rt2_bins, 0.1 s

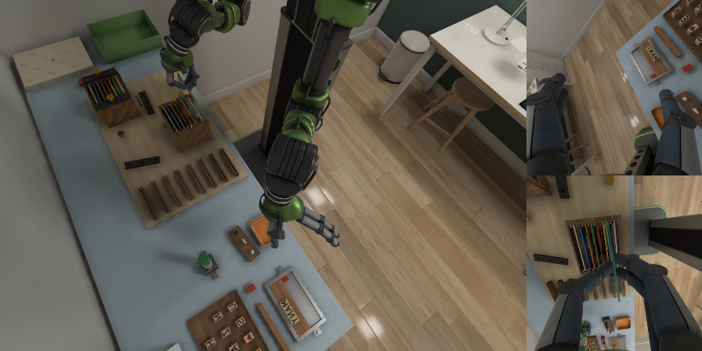R 337 -73 250, -7 -8 -99, -100 3 7, 0, tips 0 -8 145, 12 6 147, -12 7 146. L 335 535 319, -18 68 -71, 67 -45 -59, 126, tips 0 75 145, 12 -74 147, -12 -74 147. Base. Camera 521 545 917, -30 -30 -91, -83 55 9

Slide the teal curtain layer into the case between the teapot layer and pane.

0 128 128 126 128 129 128 255 128 128 128 128 128 128 128 128 128 128 128 128 128 128 128 0 128 128 128 128 128 128 128 128 128 128 128 128
